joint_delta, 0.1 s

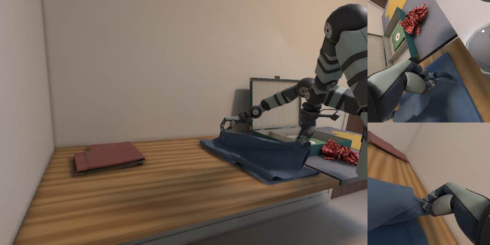R joints 113 -1 -21 60 -43 10 5, 720 -147 861, 27 34 -90, 88 30 38, 0, tips 14 36 103, 19 46 107, 6 41 104, -11 38 102. L joints 155 -2 60 123 20 -21 -49, 307 -61 910, 17 35 -92, -3 94 35, 0, tips 14 -37 102, 17 -47 105, 3 -46 105, -11 -41 102. Torso joints 610. Base. Camera 133 871 1156, 64 -74 -22, -75 -66 5

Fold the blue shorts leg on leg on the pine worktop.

R488510501495493506493501t503531481i497474487m498491495r500500500 L485441506488509530521500t504472483i500520490m501510495r500500500
